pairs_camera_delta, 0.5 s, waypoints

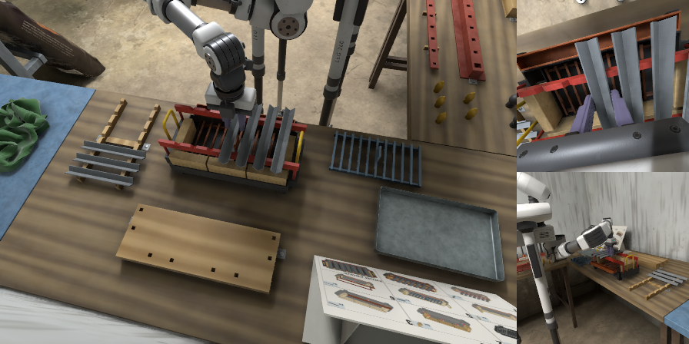R -61 -125 793, 2 48 88, 97 19 -13, 29. Base. Camera 770, -3 -48 -88

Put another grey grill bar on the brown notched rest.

position x=-2 y=-8 z=-13 rotation rx=+0.0 ry=+0.3 rz=+0.4 grip=-10 | base forward=+0 left=+0 turn_left=+0.0
